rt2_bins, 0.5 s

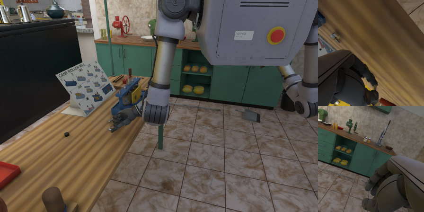R 458 -328 321, 38 15 -92, 87 -41 29, 14, tips 15 32 124, 22 61 125, 5 61 125, -11 40 66, -27 38 60. L 162 501 62, -74 65 -19, -63 -55 55, 0, tips 14 -36 124, 21 -57 126, 5 -45 63, -12 -42 56, -28 -40 51. Base. Camera -647 264 645, 88 0 -48, 1 -100 1

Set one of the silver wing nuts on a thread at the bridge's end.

0 128 128 128 128 128 128 219 128 128 128 128 128 128 128 128 128 128 128 128 128 128 128 122 131 132 89 183 94 255 128 128 128 128 128 128 128 128 128 128 128 128 128 128 128 128 128 128
